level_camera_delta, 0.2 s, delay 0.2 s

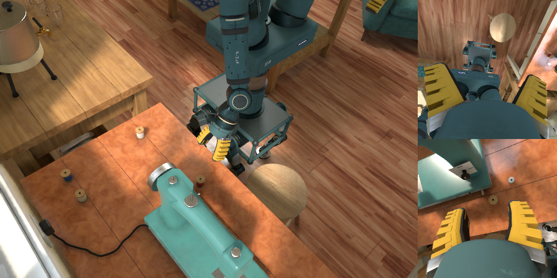R 50 870 605, -38 85 -36, -55 10 83, 59. L 518 515 871, 0 100 0, -76 0 -65, 87. Camera 1063, 4 80 59, 100 -5 0

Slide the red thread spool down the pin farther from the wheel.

R487576494498472513499 L500500500500500500501
